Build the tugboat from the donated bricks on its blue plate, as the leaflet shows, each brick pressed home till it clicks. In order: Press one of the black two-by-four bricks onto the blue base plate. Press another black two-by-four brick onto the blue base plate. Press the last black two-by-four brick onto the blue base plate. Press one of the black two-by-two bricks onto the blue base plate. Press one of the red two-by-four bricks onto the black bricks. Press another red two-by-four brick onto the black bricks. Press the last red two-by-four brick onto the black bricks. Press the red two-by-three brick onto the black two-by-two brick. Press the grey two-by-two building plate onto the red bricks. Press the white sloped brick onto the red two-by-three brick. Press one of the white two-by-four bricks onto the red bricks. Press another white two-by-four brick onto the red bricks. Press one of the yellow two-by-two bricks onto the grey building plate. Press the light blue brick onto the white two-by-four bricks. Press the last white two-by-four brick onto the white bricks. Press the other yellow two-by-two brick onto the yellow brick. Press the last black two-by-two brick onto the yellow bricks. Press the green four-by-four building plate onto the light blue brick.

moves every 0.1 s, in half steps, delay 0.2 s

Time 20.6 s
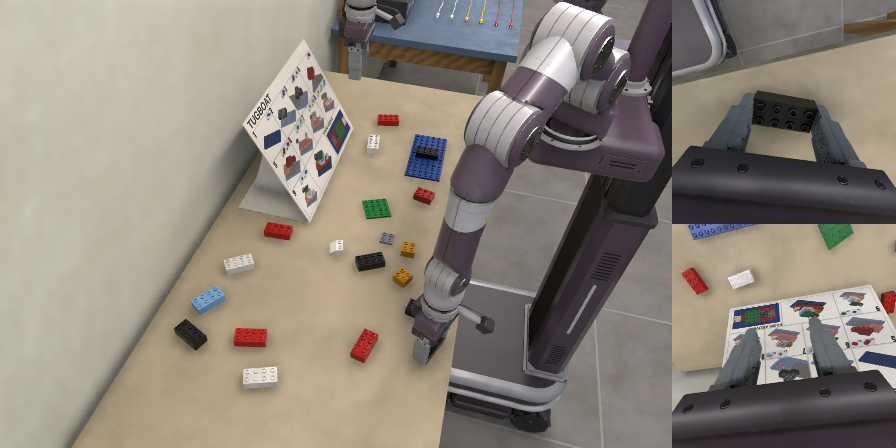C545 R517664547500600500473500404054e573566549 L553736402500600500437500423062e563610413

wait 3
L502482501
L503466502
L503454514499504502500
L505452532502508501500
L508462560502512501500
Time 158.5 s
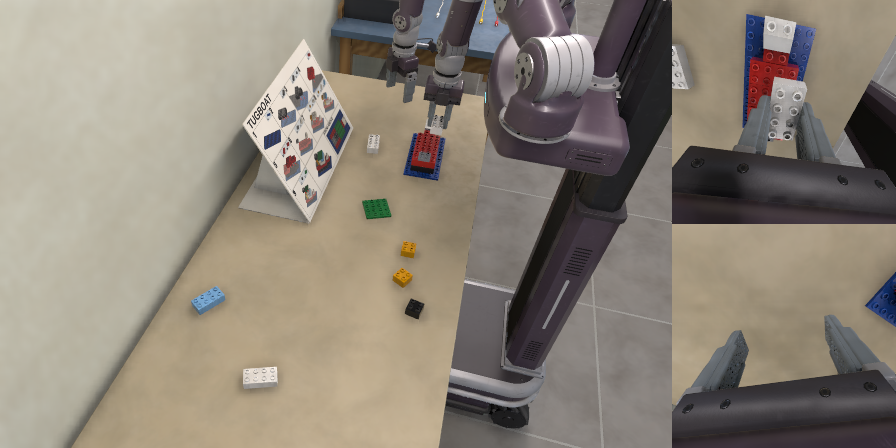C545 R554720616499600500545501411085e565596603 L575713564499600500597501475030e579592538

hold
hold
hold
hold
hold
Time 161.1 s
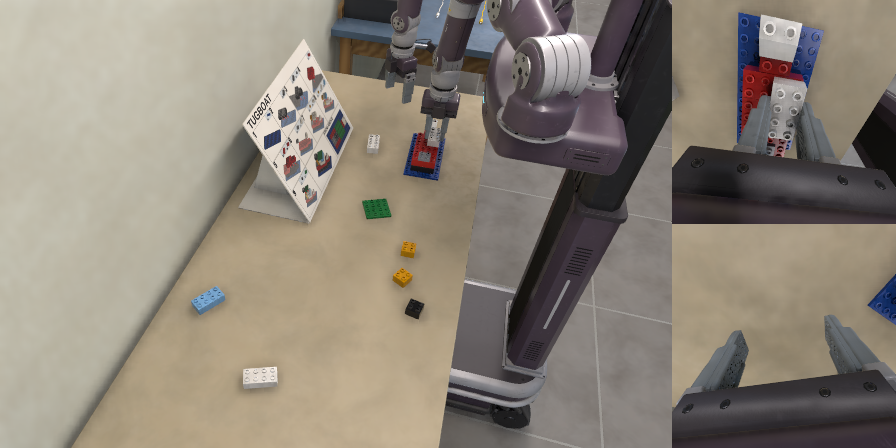C545 R552721616500600500545500411085e565596603 L574723565500600500597500475030e579601540

hold
L501506498
L501512498
L501516498
L499520497
hold
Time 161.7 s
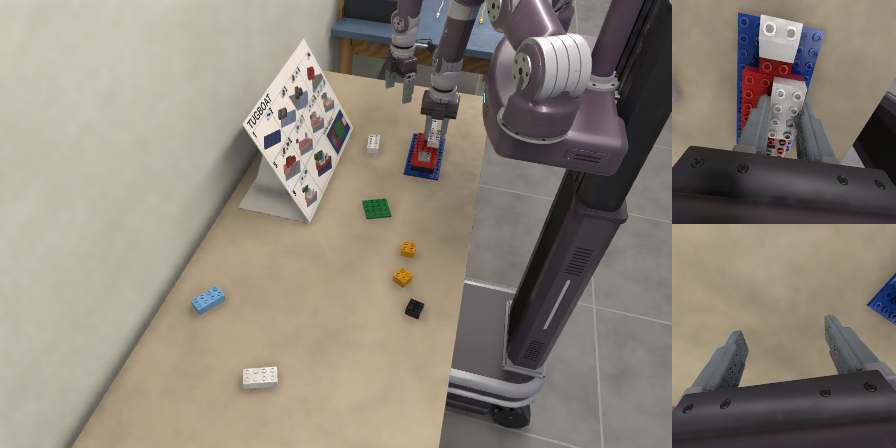C545 R552721616500600500545500411085e565596603 L574724565500600500597500475030e579602540

hold
L501510498
L501506498
L501502498
L501500498500500500510
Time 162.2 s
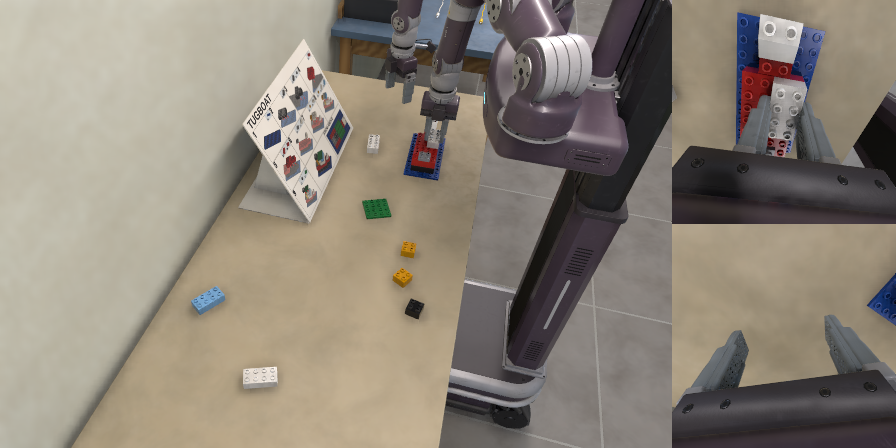C545 R552721616500600500545500411085e565597603 L574725565500600500597500475030e579602541

hold
L501498496
hold
hold
hold
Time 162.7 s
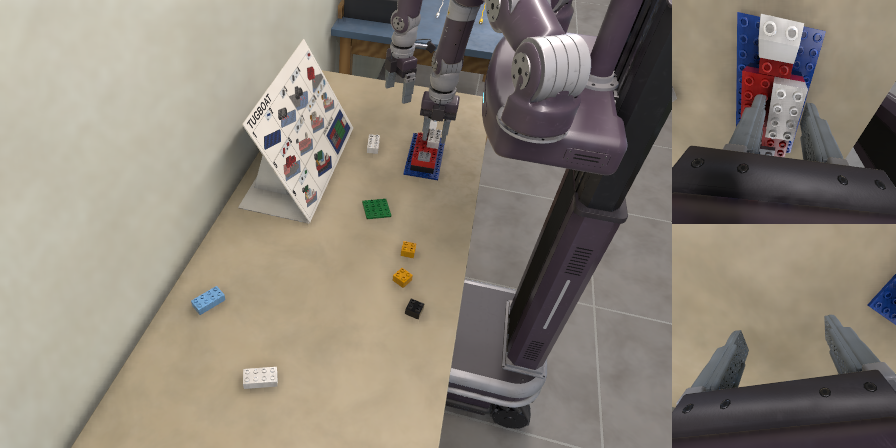C545 R552721616500600500545500411085e565596603 L574725565500600500597500475040e579602541

R497492486500504500500 L501482498
R490488472500510500500 L501464496
R479488452500518500500 L497458476500504500500
R472490434500524500500 L490464450500508500513
R466492420500530500500 L481476423500512500500
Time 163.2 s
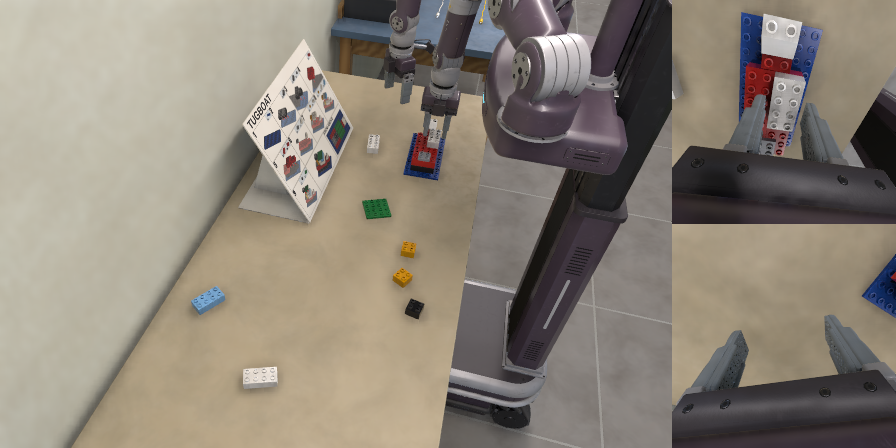C545 R550720612500600500540500408085e564595601 L574720564500600500597500475040e579598540

R462496412500532500500 L476490402500514500500
R460502409500534500500 L474498394498516499500
R460504409500534500500 L475500390498518499500
R462508412500532500500 L475502390498518499500
R465512419499530502500 L475504390500518500500
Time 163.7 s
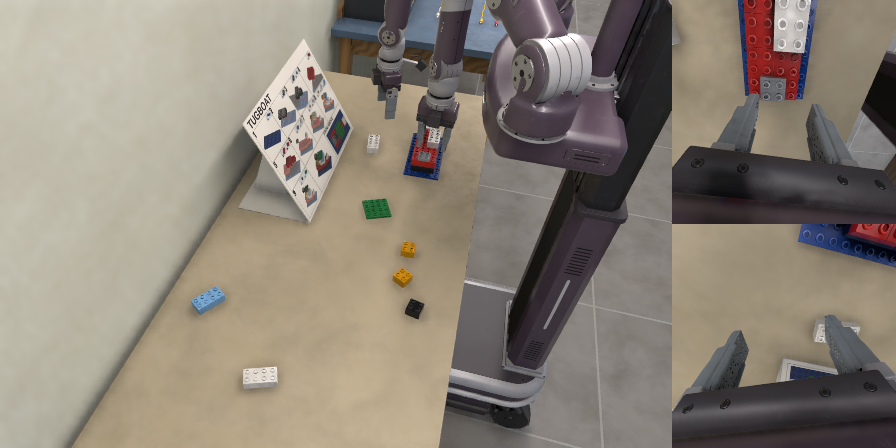C545 R539719588501600501509501400085e553594581 L567716538500600501592500461053e569589533

R472520434499526502500 L475504390499518502500
R480524453499518502500 L475504390499516502500
R489522473499510502500 L474502391499516502500
R496516488 L474502391497518501500
R499508494 L475504390497518501500
